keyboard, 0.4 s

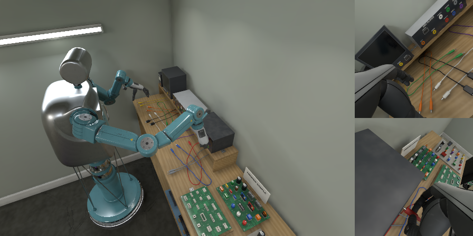R 102 767 731, -7 90 42, 35 42 -84, 0, tips 17 36 106, 19 56 108, 7 45 62. L -314 757 1217, 0 100 0, -92 0 -40, 96, tips 15 12 123, 21 -106 124, 4 -106 125. Base. Camera 1743, -2 62 78, 100 4 0

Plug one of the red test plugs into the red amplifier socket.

R> a12 s5 thumb 1 3 -2 index 1 -3 -2
